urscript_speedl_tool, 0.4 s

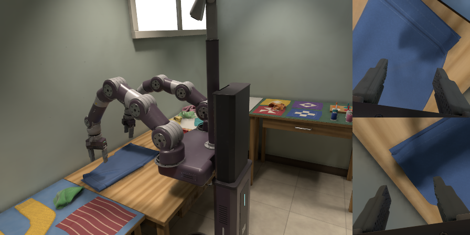R -364 590 1468, -19 97 13, 54 22 -81, 64. L -460 594 1130, -3 100 1, -97 -3 22, 68. Base. Camera 1485, -2 32 95, 100 7 0

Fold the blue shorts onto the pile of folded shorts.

speedl(in_tool([-0.035, 0.025, 0.010, -0.02, 0.01, 0.56]), a=5) # right
rq_move(68) # right
speedl(in_tool([-0.047, -0.083, 0.007, 0.01, 0.01, -0.49]), a=5) # left
rq_move(61) # left
set_base([0.000, 0.000, 0.000])
